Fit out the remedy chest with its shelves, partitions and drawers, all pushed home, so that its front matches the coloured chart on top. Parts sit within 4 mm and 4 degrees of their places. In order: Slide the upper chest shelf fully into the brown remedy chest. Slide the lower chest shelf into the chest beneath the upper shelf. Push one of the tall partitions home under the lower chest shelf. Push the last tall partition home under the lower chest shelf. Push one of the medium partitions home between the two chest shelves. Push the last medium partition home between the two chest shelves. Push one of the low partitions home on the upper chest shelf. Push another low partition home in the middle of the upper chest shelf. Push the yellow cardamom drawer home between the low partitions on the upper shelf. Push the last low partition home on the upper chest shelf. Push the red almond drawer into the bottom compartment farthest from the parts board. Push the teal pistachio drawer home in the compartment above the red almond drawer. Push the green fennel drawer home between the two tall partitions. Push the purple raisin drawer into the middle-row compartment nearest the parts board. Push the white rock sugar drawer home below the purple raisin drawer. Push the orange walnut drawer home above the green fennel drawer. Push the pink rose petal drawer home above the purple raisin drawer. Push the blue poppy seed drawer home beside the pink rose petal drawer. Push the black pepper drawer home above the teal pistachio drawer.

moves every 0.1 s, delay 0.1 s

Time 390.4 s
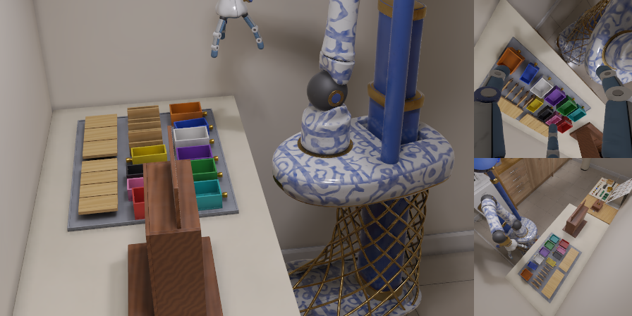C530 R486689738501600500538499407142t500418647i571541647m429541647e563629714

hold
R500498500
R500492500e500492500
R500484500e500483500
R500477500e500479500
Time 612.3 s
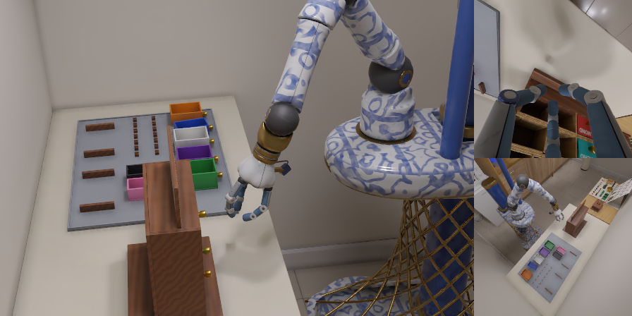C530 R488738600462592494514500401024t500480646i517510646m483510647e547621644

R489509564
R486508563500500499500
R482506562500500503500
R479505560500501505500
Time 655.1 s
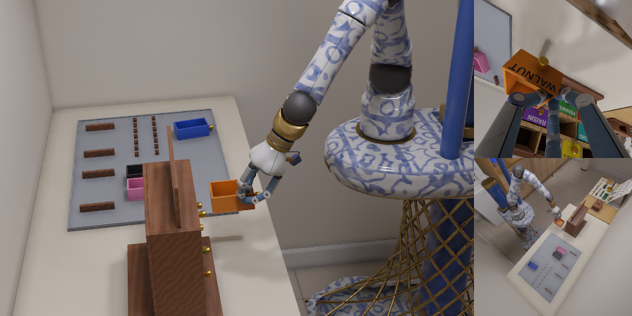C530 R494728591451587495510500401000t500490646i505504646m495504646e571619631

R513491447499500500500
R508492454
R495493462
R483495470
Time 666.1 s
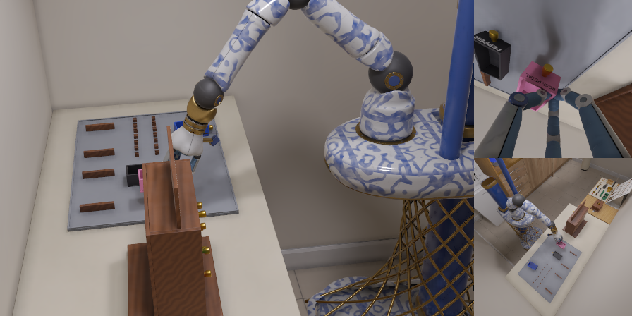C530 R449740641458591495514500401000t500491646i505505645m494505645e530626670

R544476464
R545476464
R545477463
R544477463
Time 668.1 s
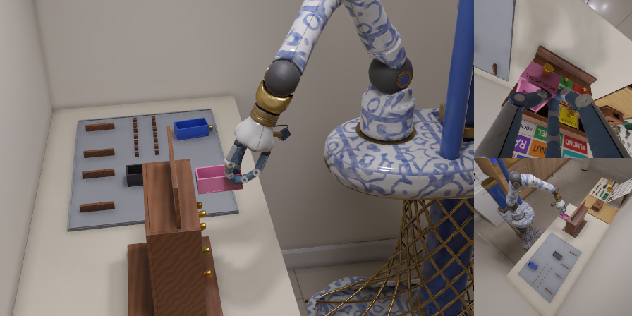C530 R487709589458591495512500401000t500491646i505505645m494505645e553615652

R496502501502501502500
R496501500502500502500
R495501501
R495501500
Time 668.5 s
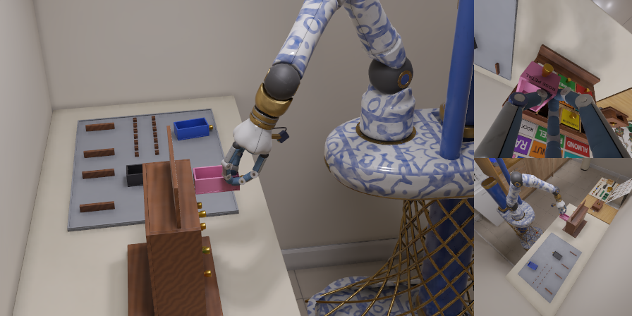C530 R485710589456590498511503401000t500491646i505505645m494505645e552616650

R494500500
R494499499
R495499499
R496500499
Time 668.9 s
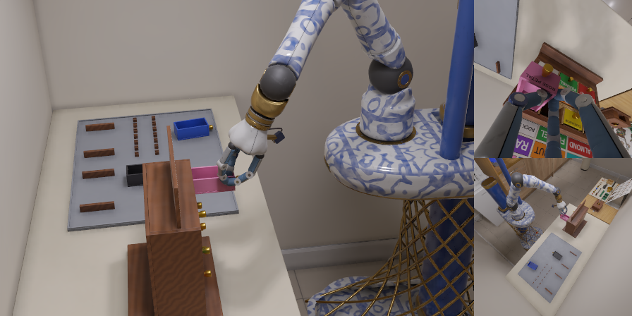C530 R482710589456590498511503401000t500491646i505505645m494505645e551617650

R497500500
hold
hold
R496499499
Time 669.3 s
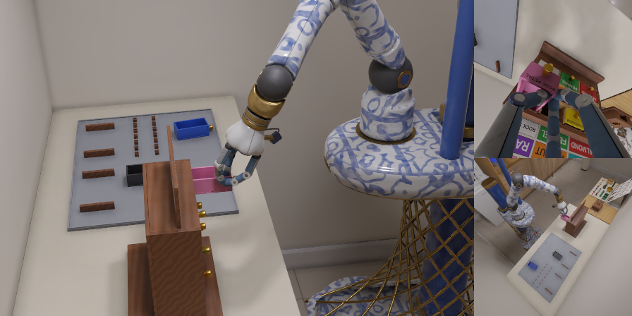C530 R481710589456590498511503401000t500491646i505505645m494505645e550617650

R491499498
R487500498
R487500498501501501500
R487499498
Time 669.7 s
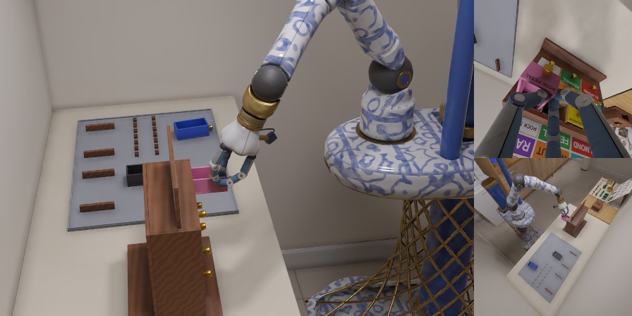C530 R478710588456590498511503401000t500491646i505505645m494505645e548618649

R489499498500500500500t500517490i482488486m518489487
R491500499t500506497i493496496m506496496
R494499500t500499500i501500500m499500500
R496499500t500499500i501500500m499500500
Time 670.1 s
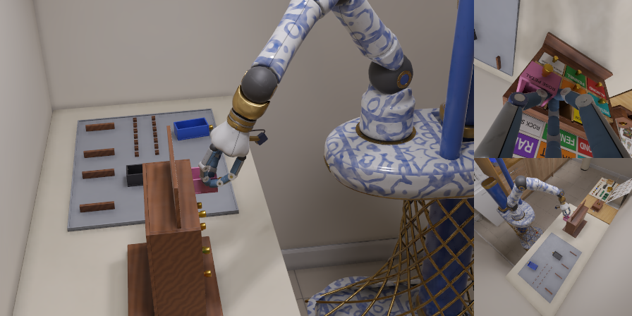C530 R473710588456590498511504401001t500490647i505505646m494505645e545621648

R497500500t500499500i501501500m499501500
Rt500499499i502501499m498501499
Rt500495499i506503500m495502500
R501499499t500491499i509504500m492503501
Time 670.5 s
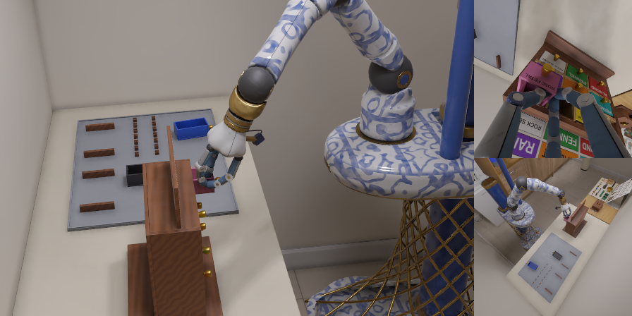C530 R472710588456590498511504401006t500487647i507506646m492507645e545621648

R501498498t500493500i509503501
R504492499m495502501
R509486501500500501500m497501501
R514488506499500506500
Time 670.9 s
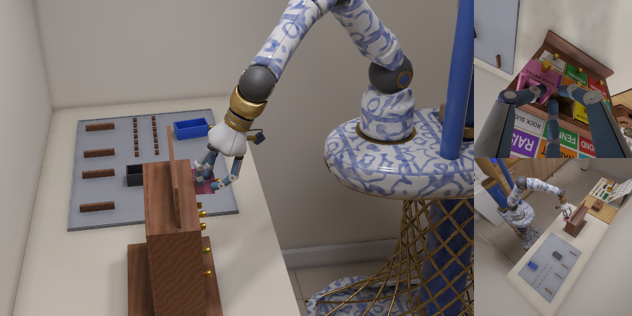C530 R473708587455590498511504401022t500480646i516510646m484509646e547620649

R517494510497499512500
R520502515496499517500t500501500
R522509518496499519500e531485504
R517515515496499514500
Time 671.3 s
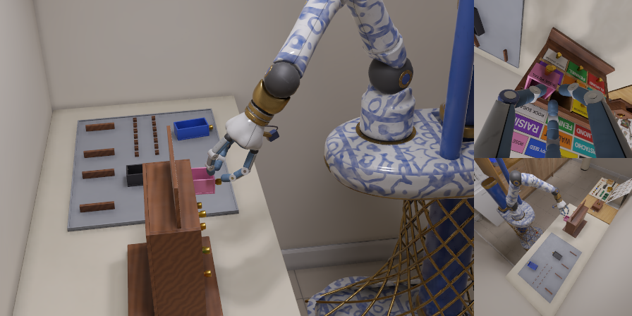C530 R480706592438578495511502401023t500480646i517510647m483510647e560612651

R508518511497500508500
R498515505
R489509501
R481504499
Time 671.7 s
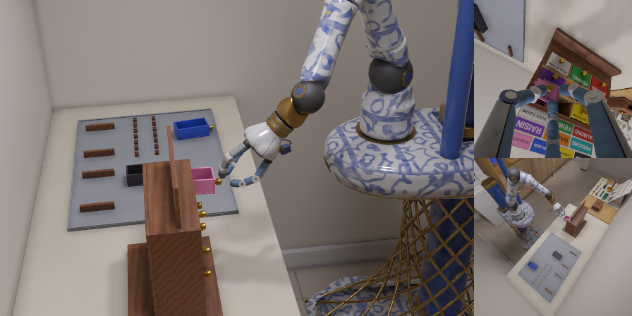C530 R482713596430571492512500401023t500481646i517510647m483510647e560613649

R476501497
R476500496
R478499496
R483499498
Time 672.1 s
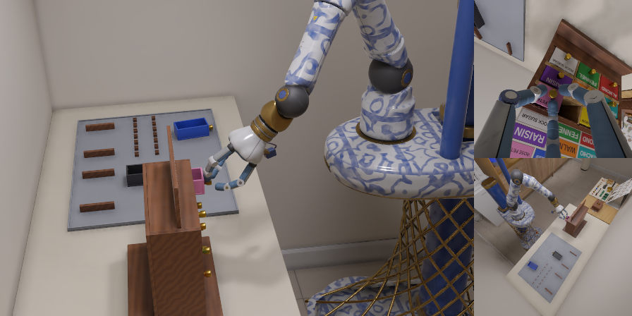C530 R472714595430571492512500401023t500481646i517510647m483510647e555616647

R490499499
R496500499
hold
hold
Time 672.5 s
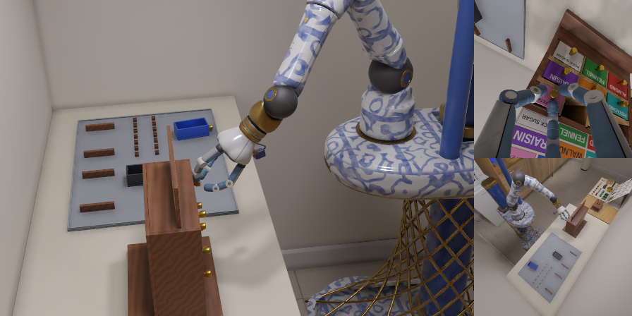C530 R468713594430571492512500401023t500481646i517510647m483510647e553617646

R510500504
R519501510
R519503520500499497500
R512506530501499495500
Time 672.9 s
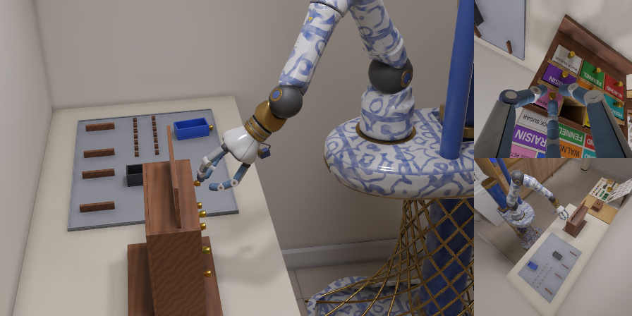C530 R474714597430571491512500401023t500481646i517510647m483510647e557614649

R502509542502499493500
R494511551502499491500
R491512558502498490500
R490513562502498490500
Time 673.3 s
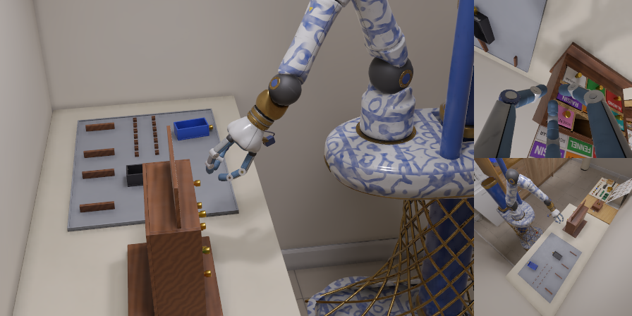C530 R475718617439579492514501401023t500481646i517510647m483510647e558611659

R490513563501498491500
R490513563501499492500
R490514563502498492500
R490514564502498493500
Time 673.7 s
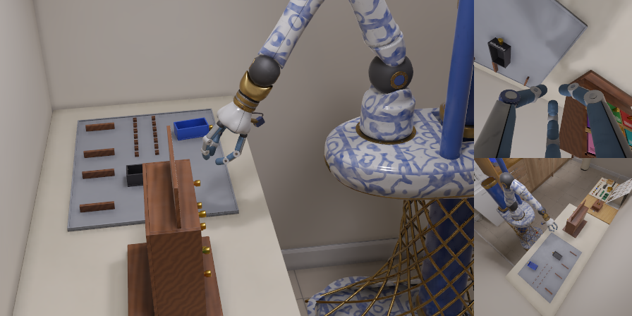C530 R472725645451587492517500401023t500481646i517510647m483510647e552611675

R490514565501498494500
R491514565501498495500
R490513565501498496500
R490513565501499497500
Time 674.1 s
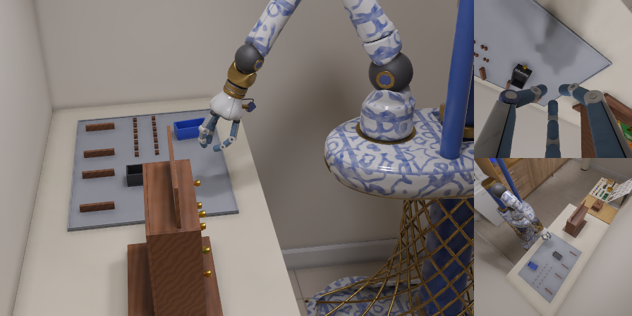C530 R469731672459591491520499402023t500481646i517510647m483510647e548616699

R491514565501499498500
R491514565501498499500
R491514565501498500500
R492514564
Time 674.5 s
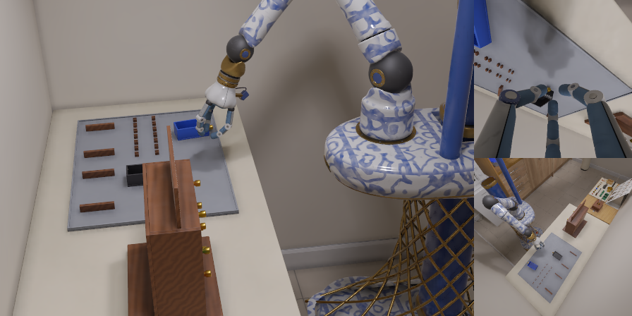C530 R467737697462592490523499403023t500481646i517510647m483510647e548623716

R492514563501499501500
R492514562501498502500
R493512555
R494510544501499502500
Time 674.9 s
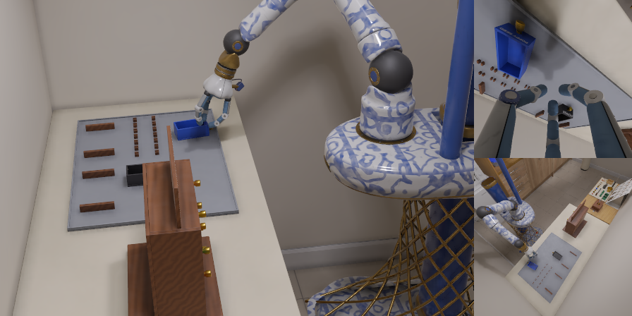C530 R464744729462592489526500403023t500481646i517510647m483510647e554640739

R496510528
R498510515500500501500
R500507506
hold
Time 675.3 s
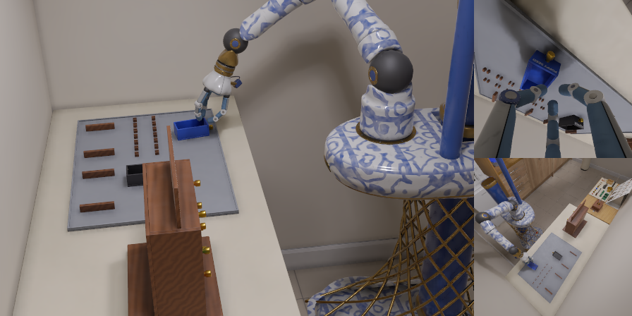C530 R463748739460591489527500404023t500481646i517510647m483510647e555646743

R500500500
hold
hold
R499505499
R498511498
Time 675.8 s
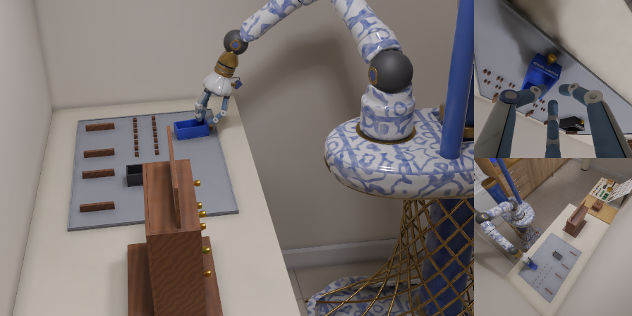C530 R463749740460591489526500404023t500481646i517510647m483510647e555647743

R497513498
R498512499t500502500i498499500m502499500
R500511500t500505500i496498500m504498500
R501509500
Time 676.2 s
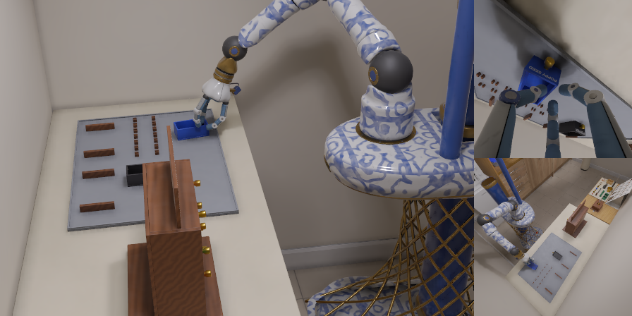C530 R462754739460591489527500404021t500481646i516509647m484509647e552650744

R500505500t500505500i495497500m504497500
R500502500t500505500i495497500m504497500
R500501500t500505500m504497500
Rt500505500i495497500m505498500
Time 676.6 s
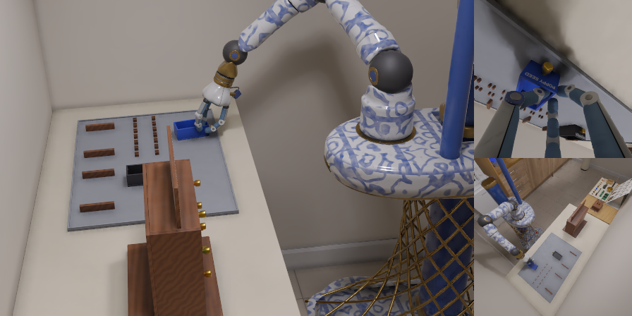C530 R462756739460591489527500404010t500488647i511506647m488506647e552650744

Rt500499500i495497500m501500500
Ri495497499
Rt500503499i498498499m502498499
Rt500512495i489493492m513492493
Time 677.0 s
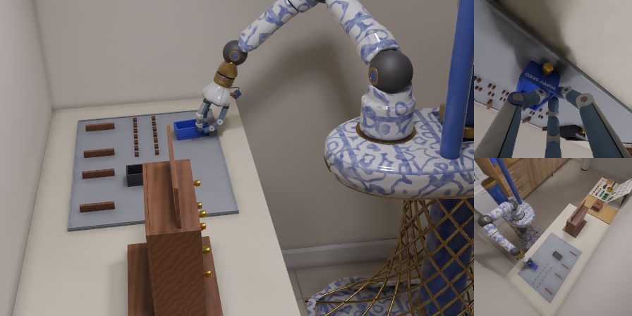C530 R462757739460591489526500404006t500487647i507505648m490506647e552650744

Rt500521489i480488484m522487484
Rt500524485i475484478m526484479
R500498499
R501489497t500522486i477484480
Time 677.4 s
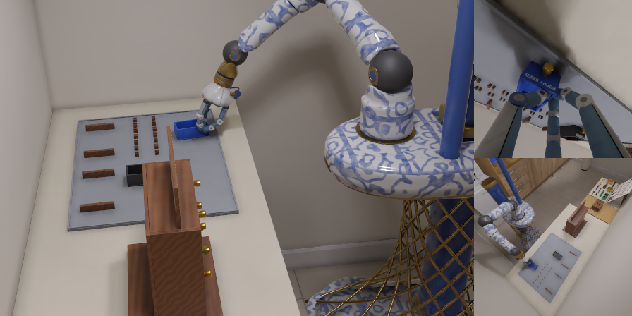C530 R462757739460591489526500404000t500491646i505505646m494505645e552650744

R502480494i476484479
R504478484
R506480472
R510484459499501500500
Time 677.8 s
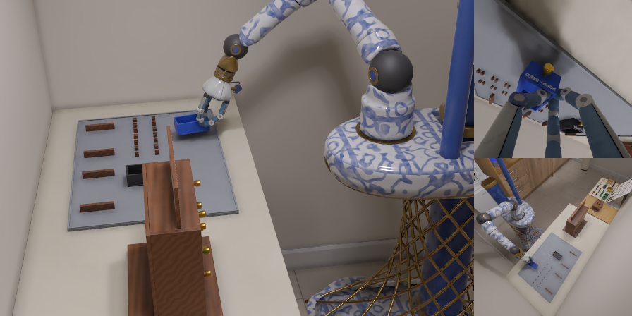C530 R463749734460591490526500404000t500491646i505505645m494505645e553642739

R513486448
R514486441500501500500
R515486438500502499500
R515485438
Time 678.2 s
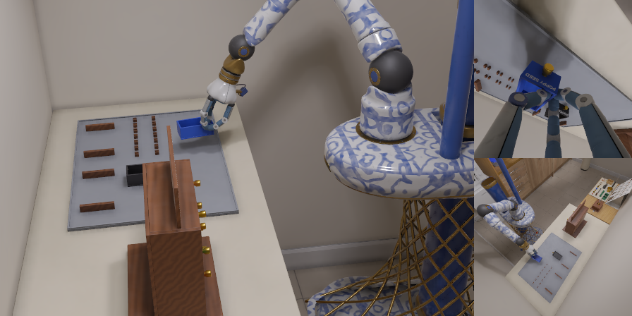C530 R468742710459591490524501403000t500491646i505505645m494505645e550626721

R515485439499501500500
R516486438499501500500
R516486438500502500500
R515485438
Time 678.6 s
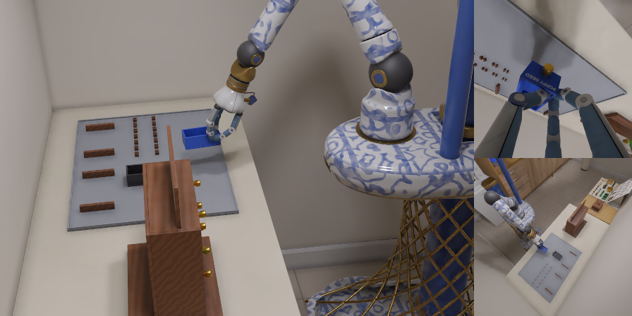C530 R474736683459591491521500402000t500491646i505505645m494505645e550614696

R515485438500501499500
R516486438500501499500
R515486437499501500500
R515486437499501500500
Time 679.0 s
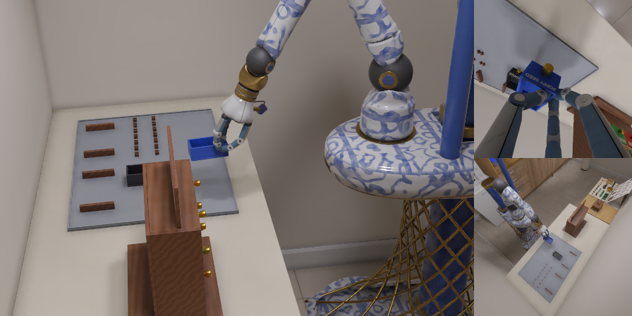C530 R479729656458591492519500402000t500491646i505505645m494505645e555610677

R515486438500501500500
R516486438500502500500e506500479
R516486438
R515486438500501500500
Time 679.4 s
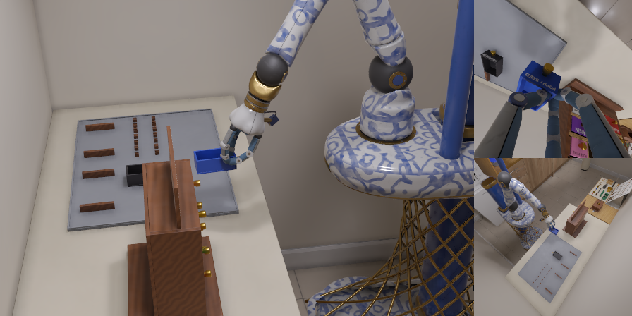C530 R485722628457590494516501401000t500491646i505505645m494505645e558609666

R515485438500501500500
R515485438499502500500
R515485439
R514486442500501501500
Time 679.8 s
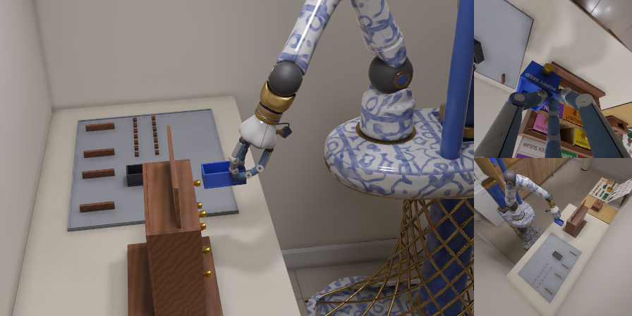C530 R491716600457590495513500401000t500491646i505505645m494505645e555612656

R512487446500501501500
R507490455499501500500
R499492466499501500500
R489495478
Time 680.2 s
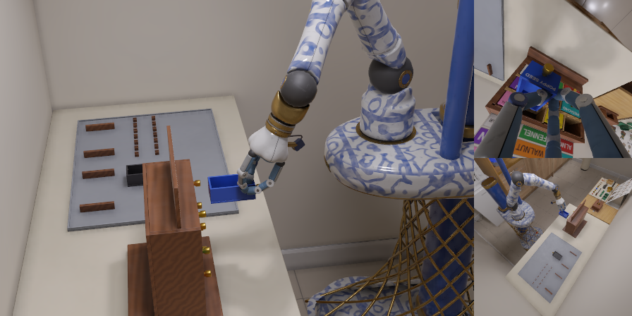C530 R494711580457590496512501401000t500491646i505505645m494505645e553617647

R482498488
R487499495
hold
R500499500
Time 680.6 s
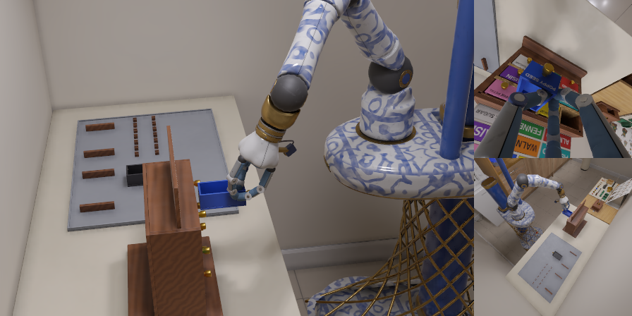C530 R488710573457590495511500401000t500491646i505505645m494505645e548621643

hold
hold
R498500501502500501500
R496500501504500502500
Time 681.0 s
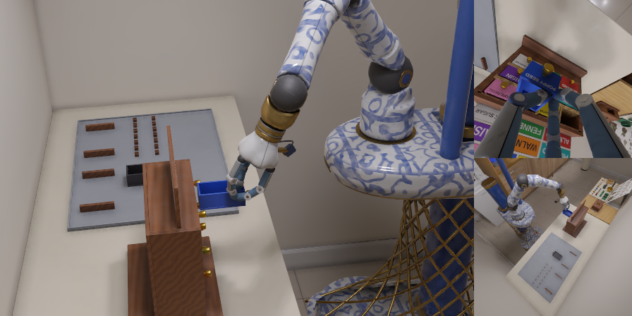C530 R488710573457590496511500401000t500491646i505505645m494505645e548621643

R495500500503500501500
R495500499
R495500499501500500500
R495500499
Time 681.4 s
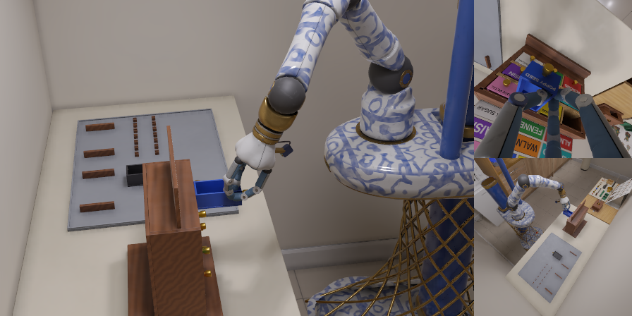C530 R486710573456590499511504401000t500491646i505505645m494505645e547623641

R494499499
R494499500
R497500500
hold
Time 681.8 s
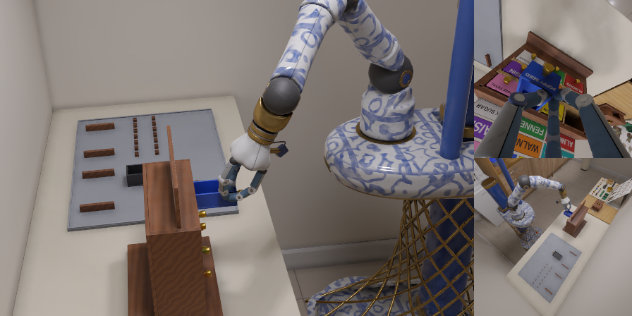C530 R484710573456590499511505401000t500491646i505505645m494505645e546624641

hold
R495500499
R490500498
R487500498
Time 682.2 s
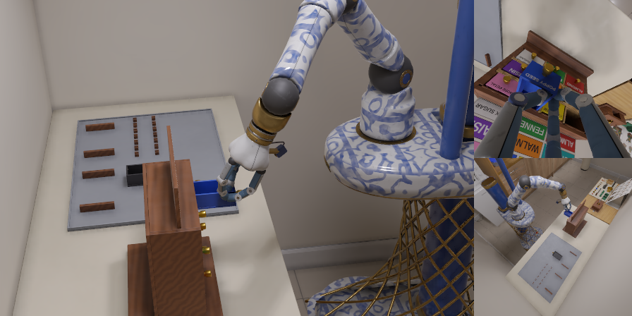C530 R482710573456590499511505401000t500491646i505505645m494505645e545625640

R487499498
R487500498
R488500498t500517490i481488485m519488486
R491500499t500506497i493496496m507496496
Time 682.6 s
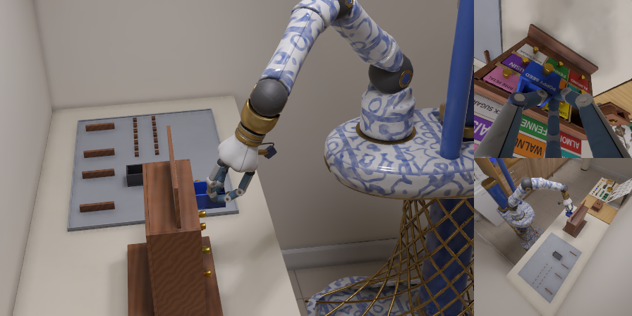C530 R476710572456590500511505401000t500491646i505505645m494505645e542628639

R494500499t500499500i501500500m499500500
R496499499t500499500i501500500m499500500
R497499500t500499500i501501500m499501500
Rt500499499i502501499m498501499
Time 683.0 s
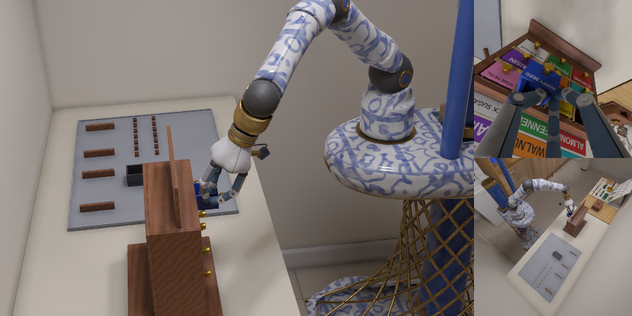C530 R474710571456590499511505401004t500488647i507506646m493506646e541629638

Rt500495499i506503499m495502499
R501500499t500491499i509504500m492503500
R501498498t500493500i509503501m492503501
R504492499
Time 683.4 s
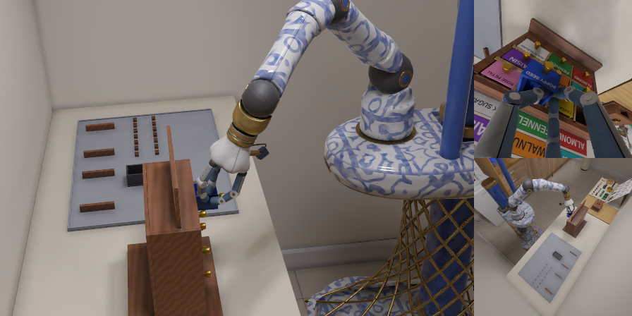C530 R474710571456590499511505401016t500482646i513509645m487508645e541629638

R509486501499500501500
R514488506498500506500
R517494511497500511500t500501500
R521502516496499516500
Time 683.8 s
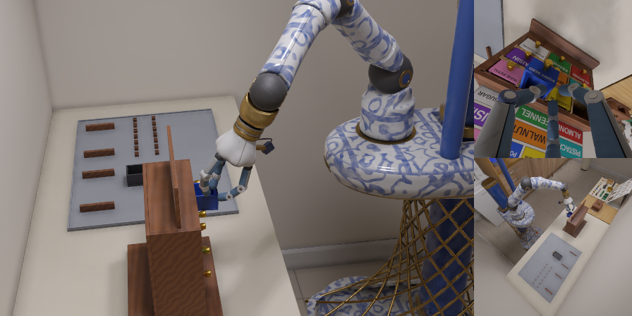C530 R478706573450586498511504401023t500480646i517510646m484510646e548622641

R522509518495499519500
R518514516496499514500
R509518511497499508500
R498516506
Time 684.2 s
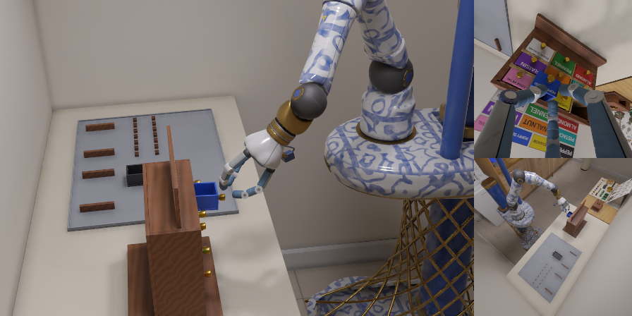C530 R485709579431572492513500401023t500481646i517510646m483510646e559616642

R490510501
R481504498
R476501497
R475500496
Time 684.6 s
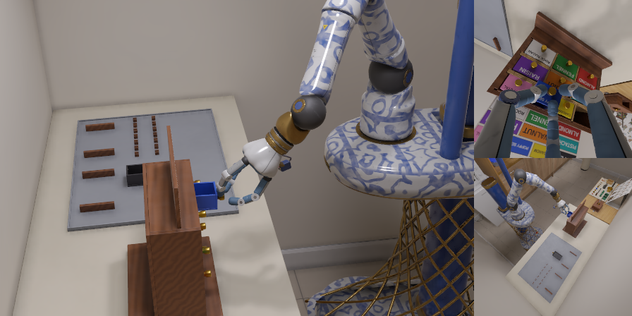C530 R480713579430571491513500401023t500481646i517510646m483510646e555619640

R478499496
R484499498500500501500
R490500499
hold
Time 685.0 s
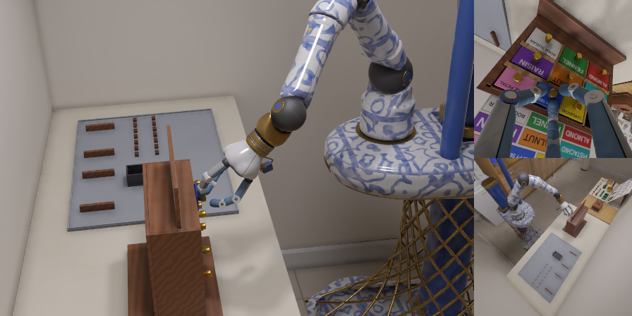C530 R471713578430571491513500401023t500481646i517510646m483510646e551622638

hold
R500499500
hold
R501499500
R510500502
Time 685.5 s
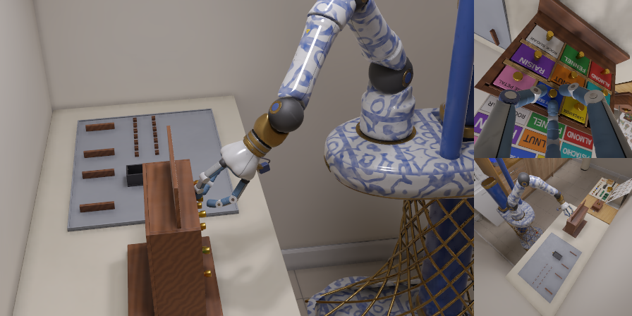C530 R471713578430571491513500401023t500481646i517510646m484510646e552622638

R521500504e508493506
R530501509500500499500
R532503516500500497500
R520507525501500495500
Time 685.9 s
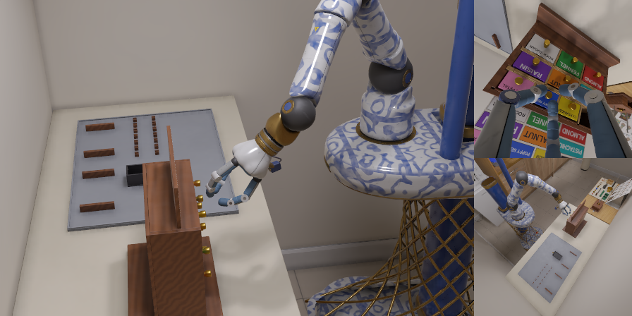C530 R481714581430571491513500401023t500481646i517510646m483510646e557617642

R503510534502500493500
R485512539502500491500
R474513541501500491500
R468515544501500491500
